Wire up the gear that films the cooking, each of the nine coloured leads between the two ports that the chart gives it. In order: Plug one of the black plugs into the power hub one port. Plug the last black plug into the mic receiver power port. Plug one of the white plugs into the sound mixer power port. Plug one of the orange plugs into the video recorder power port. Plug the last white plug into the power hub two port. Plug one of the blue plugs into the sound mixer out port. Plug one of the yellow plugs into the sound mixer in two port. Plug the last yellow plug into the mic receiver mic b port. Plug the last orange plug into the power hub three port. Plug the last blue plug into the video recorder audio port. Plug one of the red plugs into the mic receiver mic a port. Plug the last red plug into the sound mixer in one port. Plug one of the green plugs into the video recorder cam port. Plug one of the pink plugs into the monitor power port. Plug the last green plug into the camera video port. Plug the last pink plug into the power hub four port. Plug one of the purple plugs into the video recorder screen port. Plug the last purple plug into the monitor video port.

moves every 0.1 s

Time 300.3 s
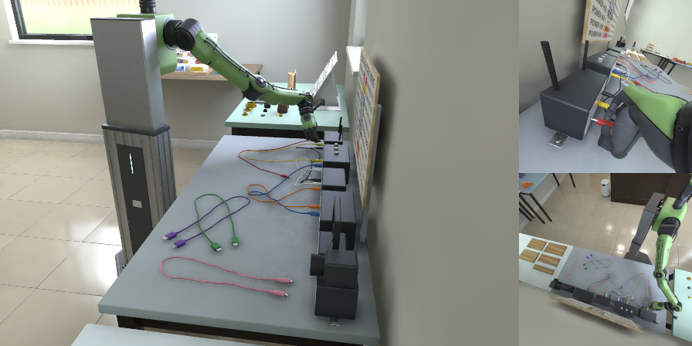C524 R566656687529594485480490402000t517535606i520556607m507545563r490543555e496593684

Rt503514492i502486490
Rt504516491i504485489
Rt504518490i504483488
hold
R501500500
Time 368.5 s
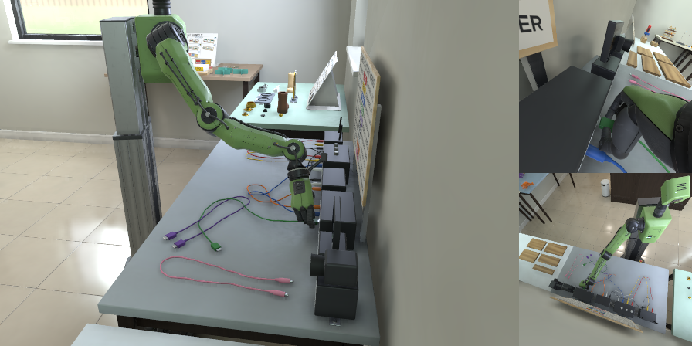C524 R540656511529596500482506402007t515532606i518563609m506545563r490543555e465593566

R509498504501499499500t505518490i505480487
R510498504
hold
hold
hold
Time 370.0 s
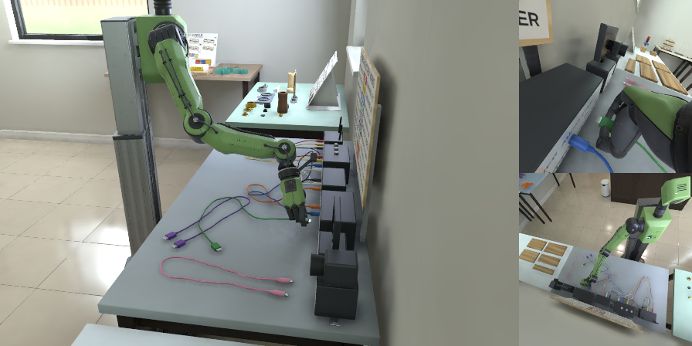C524 R533656512528596494487497401007t518532606i518562609m506545563r490543555e453597562

R490500502499501500500t498510495i502487493
Rt498507496i500490494
R500500501
Rt502507496
hold
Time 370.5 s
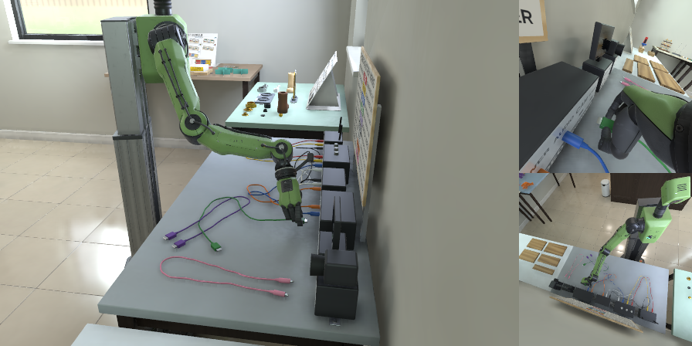C524 R531656512528596493487497401007t515532606i518563609m506545562r490543555e450598561

hold
hold
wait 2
R496503498500501500500
R492506496500503499500
R489511494501506496500
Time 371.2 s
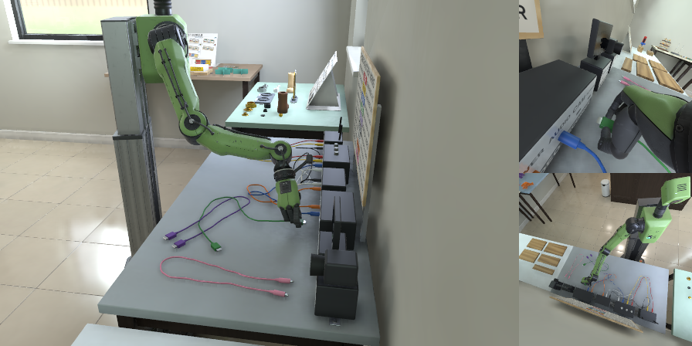C524 R530658511528596493485497401007t516532606i518563609m506545562r490543555e449598561

R490514494501508493500
R491515495502508492500
R493512496502506493500
R496509498501504496500
R499507500
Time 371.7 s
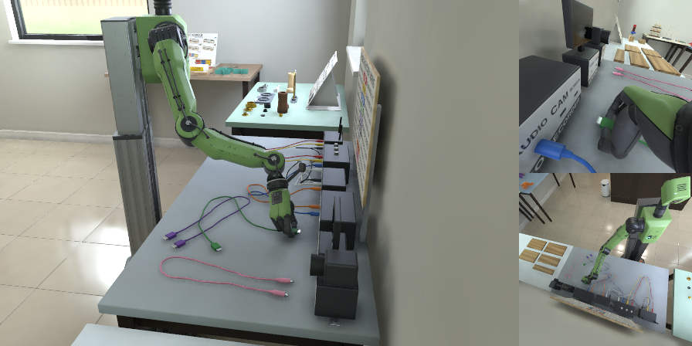C524 R526664509538592491473502404007t516532606i518563609m506545562r490543555e447599561

R500504501501500500500
R500503500t500506497i502492496
Rt500502499i501497499
Rt500499500i500501500
Rt500497500i499502500
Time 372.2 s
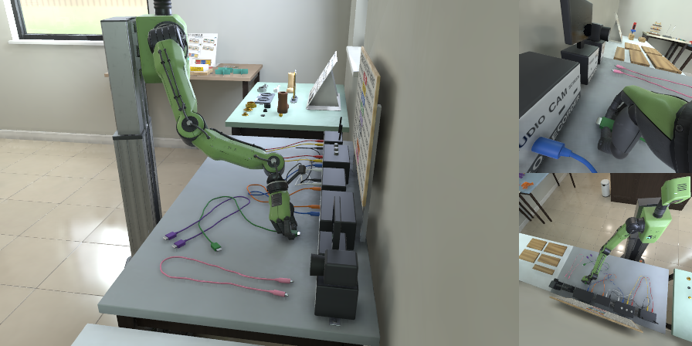C524 R526665509538592492473502404008t516532606i518563609m506545562r490543555e448600562

Rt500496501i499504500
Rt500496501i499504500
Rt500498500
Ri500503500
R500500500i500503500
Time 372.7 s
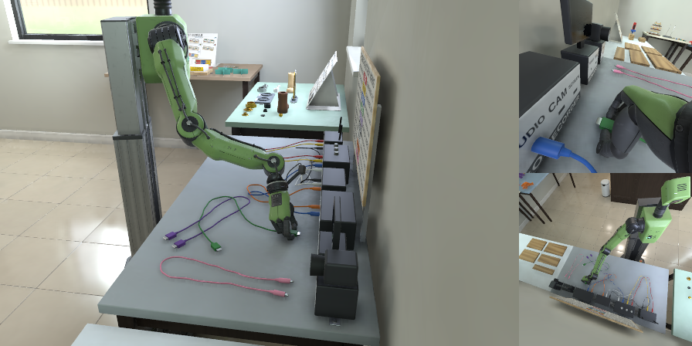C524 R526665509538592492473502404014t516527606i517567608m506545562r490543555e447600562

R497499501499500500500
R493498502
R489497504498500500500m500499503r500499503
R488497504t501500500i500499500m500499506r500499505
R489499503499501500500r500499506
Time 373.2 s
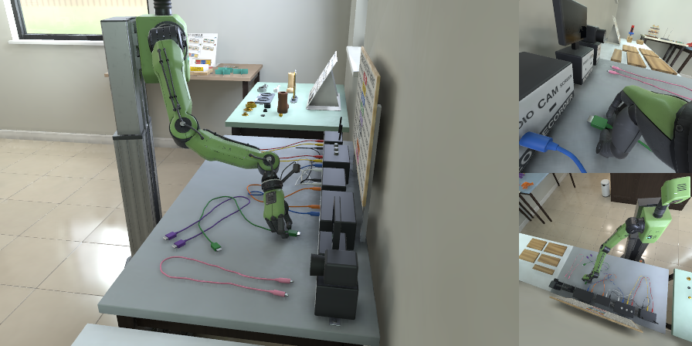C524 R521664510538592490473500404014t516527606i517569608m506544566r490542559e442600560

R493500502i500498499m500500506r500499505
R497500502500500500500t501500500m500500506r500499505
Rr500499504
Rm500499504r500499503
hold
R500500500
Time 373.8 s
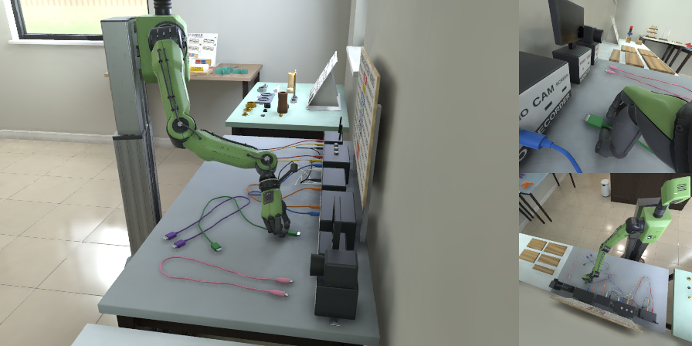C524 R520664511538592489473500404013t517527606i517567607m506543574r490540566e440600559

hold
hold
R500500500
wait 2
R501502500t500501500i500499500
R501504500t501505498i501495498m500500498r500500499
R501503500t500502500i500499500m500501500r500500501
R501501500500500500500t501506498i501495498m500500498r500500498
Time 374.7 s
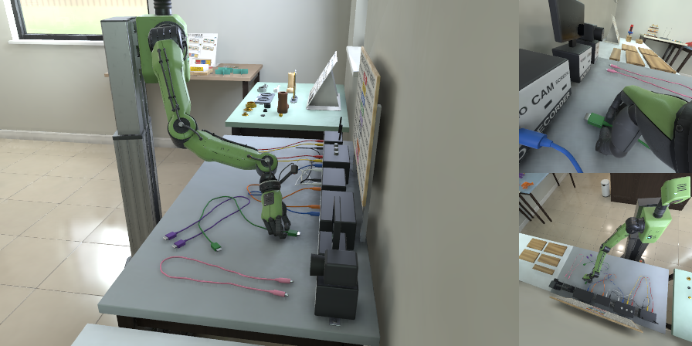C524 R521666510538592490473500404009t518530605i518564606m507543573r490540565e441600560

Rt500499501i500500501m500500501r500500501
Rt501504499i501495499m500500498r500500498
Rt500499501i500500501m500500501r500500501
Rt500506498i501493498m500500499r500500499
Rt500502499i500497499m500500501r500500501
Rt501510496i502490496m500500498r500501498
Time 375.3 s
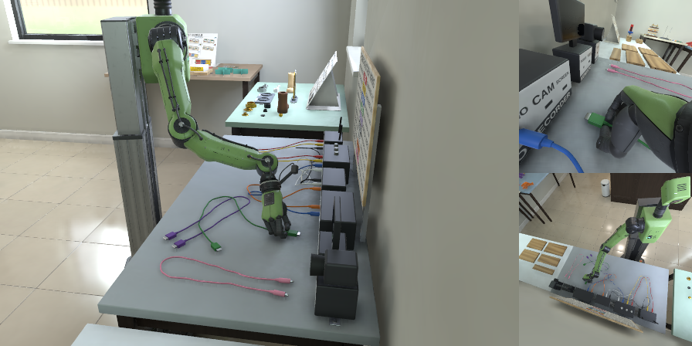C524 R521666510538592490473501404005t518532606i518562607m507543573r490540565e441600560

R500501500t502517491i503484491m500500497r500500497
Rt502518490i503483490
Rt502519490i503481489m500500497r500500497
Rt502519490m500500497r500500497
Rm500500497
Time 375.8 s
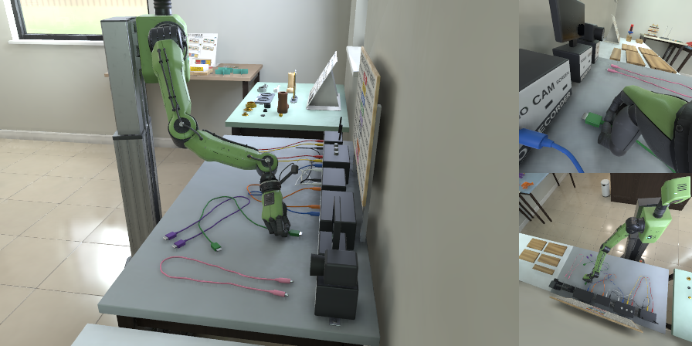C524 R521666510538592490473501404000t518539603i519555604m507543568r490541561e441600560

Rt502515492i503487493m500500497r500501497
Rm500500497
R500500500m500500497r500501498
R500498500t502515491i503485491m500501498r500501498
R500496500t502516490i503484490m500501498
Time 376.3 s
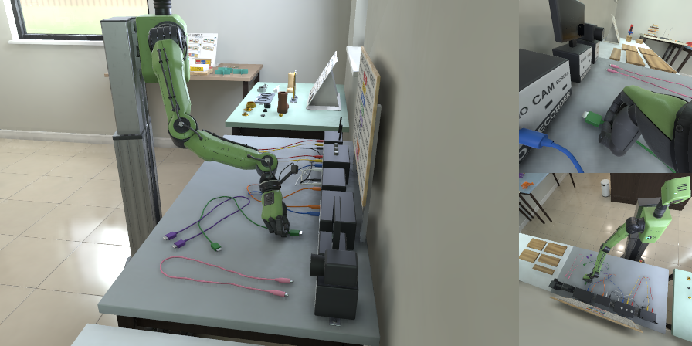C524 R521665511538592490473500404000t518540605i519555607m507544564r490542557e441600560

R501493500499500500500
R502490501t503517489i504482488m500501499r499501499
R502488502499500500500
R502487502499500500500
R501489502499500500500t503518488
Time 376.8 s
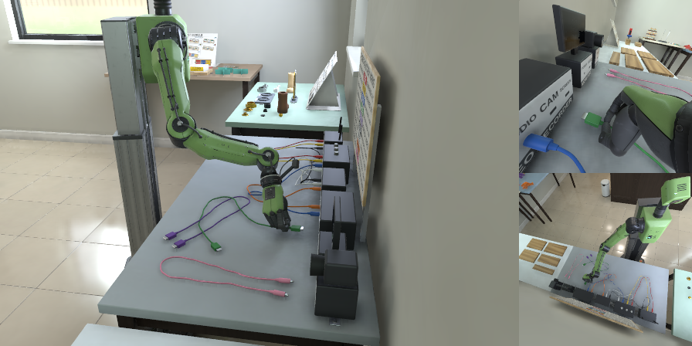C524 R521660511537592488473498404000t518540606i519554608m507545562r489543555e440599558

R501492501499500500500
R500496501
R501498500
hold
hold
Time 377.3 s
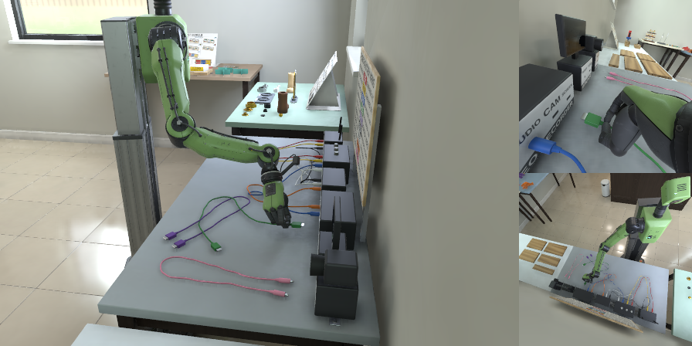C524 R522658511537592487472497404000t518540606i519555608m507545562r489543555e440599558

B499500500
B491500500
B479500500
B472500500
B477500500
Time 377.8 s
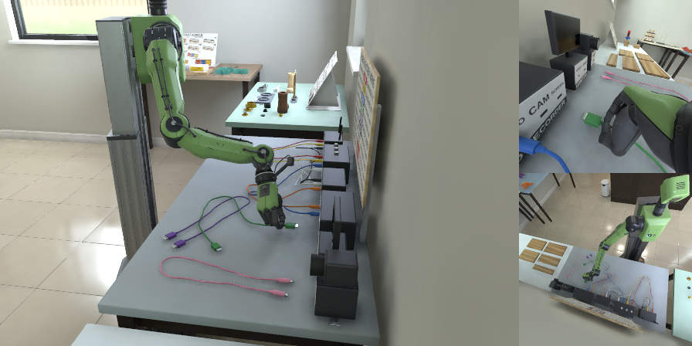C524 R515658510537592487473497404000t518539606i519555608m507545562r489543555e433599557

hold
hold
R505502501
hold
hold
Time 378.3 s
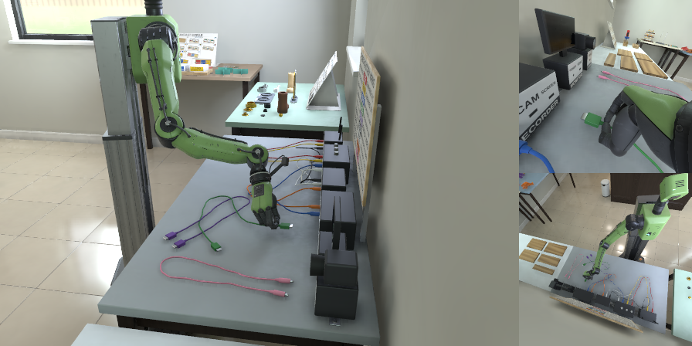C524 R513659510537592487473497404000t518539606i519555608m507545562r489543555e430599557

hold
hold
hold
hold
hold
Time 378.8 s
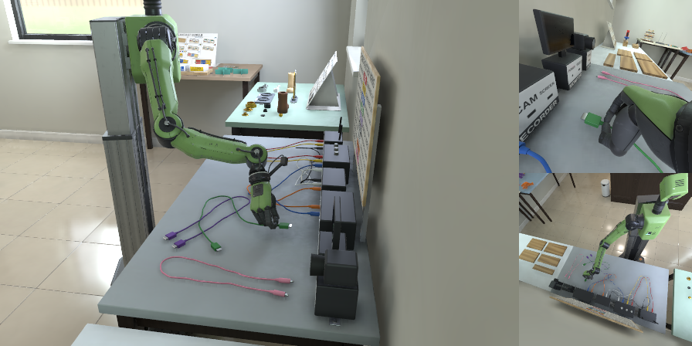C524 R512658510537592487473497404000t518539606i519555608m507545562r489543555e430599557

R500490501499500500500
R505483501498500502500
R519486502501499505500
R532494505506498508500i504482486
R538502506509497508500
